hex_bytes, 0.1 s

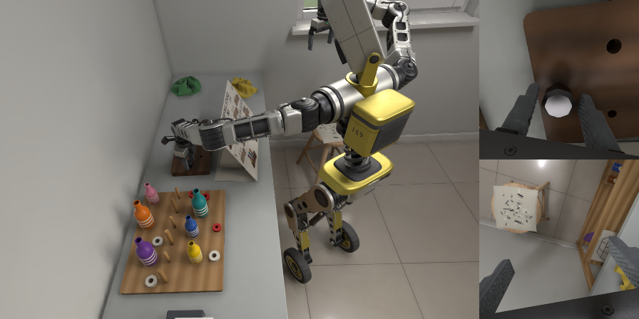R 357 640 1358, 0 100 0, -87 0 -49, 110. L -278 945 886, 0 100 -1, 32 1 95, 46. Base. Camera 1003, -4 73 69, 100 5 0

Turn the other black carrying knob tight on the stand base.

8008008008008008000008008028047FF80C569947800800800
